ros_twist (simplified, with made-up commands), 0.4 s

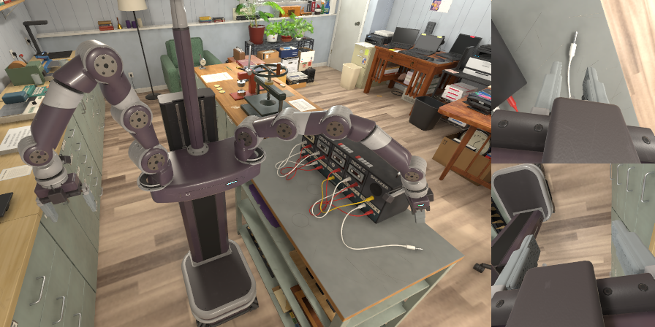R 151 -434 303, 0 0 -100, 0 -100 0, 94. L 518 640 186, 22 35 -91, 85 -53 0, 30. Base. Camera 831 -154 889, -73 30 -62, 39 92 0

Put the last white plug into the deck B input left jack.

right_twist: {linear: {x: 0.000, y: 0.000, z: 0.000}, angular: {x: 0.00, y: 0.00, z: 0.00}}
right_gripper: {position: 0.094}
left_twist: {linear: {x: 0.009, y: 0.005, z: 0.002}, angular: {x: 0.00, y: 0.01, z: -0.03}}
left_gripper: {position: 0.030}
cmd_vel: {linear: {x: 0.000, y: 0.000}, angular: {z: 0.000}}
